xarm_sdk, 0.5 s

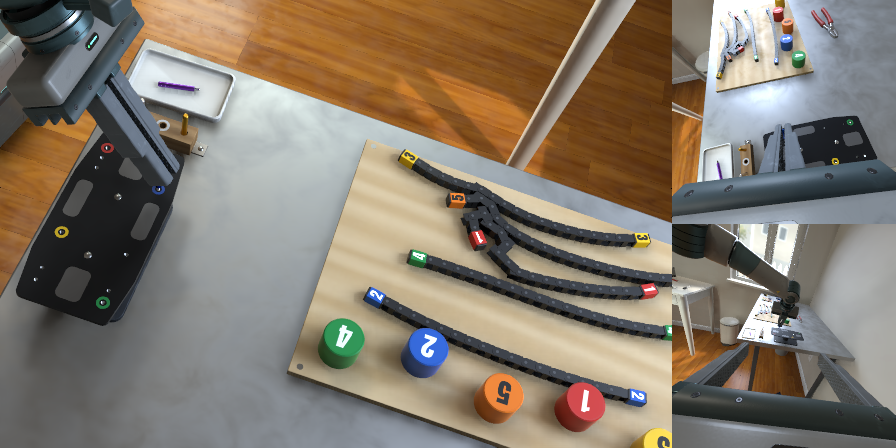R 597 -65 243, 65 70 -30, 75 -65 12, 128. L 903 296 86, 35 45 -82, 78 -62 0, 5. Camera 1411 152 839, -45 32 -83, 31 93 19
right.set_servo_cartesian([596.7, -64.7, 242.6, 158.8, -71.2, 69.2])
right.set_gripper_position(850)
left.set_servo_cartesian([903.2, 296.3, 85.7, 179.9, -34.7, 51.6])
left.set_gripper_position(31)

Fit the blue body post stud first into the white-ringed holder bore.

right.set_servo_cartesian([596.2, -65.0, 242.7, 158.6, -71.2, 69.4])
left.set_servo_cartesian([903.6, 296.4, 88.2, 180.4, -34.9, 34.1])
left.set_gripper_position(130)
